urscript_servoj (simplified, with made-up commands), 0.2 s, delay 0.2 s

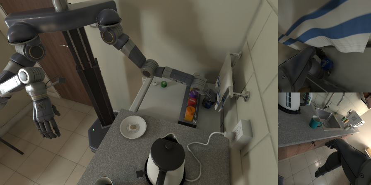R joints 52 63 -78 127 40 -97 58, 426 -158 241, 0 0 -100, 100 0 0, 96, tips 15 -12 123, 21 106 124, 4 106 125, -13 107 122, -28 104 102. L joints 52 49 -16 36 -18 -61 57, 447 697 26, 0 0 -100, 0 -100 0, 40, tips 15 -17 124, 24 -72 125, 6 -72 125, -10 -40 64, -21 -39 57. Torso joints 688. Base. Camera 910 113 791, -68 18 -71, 32 94 -7
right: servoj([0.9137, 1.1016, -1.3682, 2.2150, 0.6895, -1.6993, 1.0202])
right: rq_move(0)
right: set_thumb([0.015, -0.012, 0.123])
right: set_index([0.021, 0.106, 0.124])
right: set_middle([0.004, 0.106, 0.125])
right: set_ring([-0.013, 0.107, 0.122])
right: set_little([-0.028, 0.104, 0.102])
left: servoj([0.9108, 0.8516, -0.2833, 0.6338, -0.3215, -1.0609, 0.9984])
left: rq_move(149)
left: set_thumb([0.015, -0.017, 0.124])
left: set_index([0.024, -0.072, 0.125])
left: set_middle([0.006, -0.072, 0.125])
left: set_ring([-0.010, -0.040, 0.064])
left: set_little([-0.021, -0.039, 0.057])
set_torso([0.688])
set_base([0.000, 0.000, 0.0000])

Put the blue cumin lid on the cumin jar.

right: servoj([0.9127, 1.1031, -1.3654, 2.2158, 0.6918, -1.7014, 1.0206])
left: servoj([0.9614, 0.8614, -0.2963, 0.9058, -0.2972, -1.3536, 0.9573])
left: rq_move(189)
left: set_thumb([0.017, -0.037, 0.120])
left: set_index([0.023, -0.062, 0.124])
left: set_middle([0.006, -0.063, 0.123])
left: set_ring([-0.010, -0.040, 0.059])
left: set_little([-0.021, -0.040, 0.054])
set_base([0.000, 0.000, -0.0003])
